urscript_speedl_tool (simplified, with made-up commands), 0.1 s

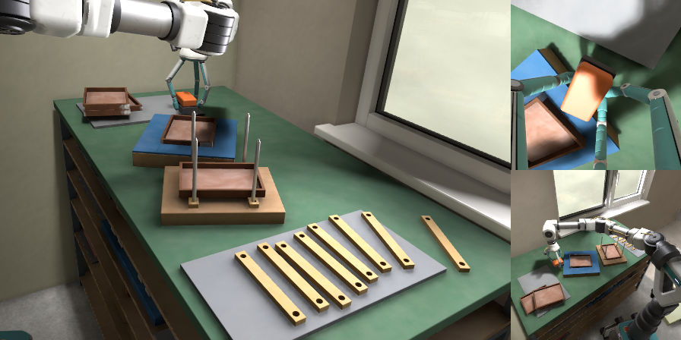R -166 431 1289, -4 100 -8, 90 7 43, 36, tips 0 -42 199, 5 15 194, -5 15 194. Base. Camera 1290, 4 44 90, 100 -8 0

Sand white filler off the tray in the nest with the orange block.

speedl(in_tool([0.000, 0.000, 0.000, 0.00, 0.00, 0.00]), a=5)
rq_move(225)
set_thumb([0.000, 0.000, 0.000])
set_index([0.000, 0.000, 0.000])
set_middle([0.000, 0.000, 0.000])
set_base([0.000, 0.000, 0.00])
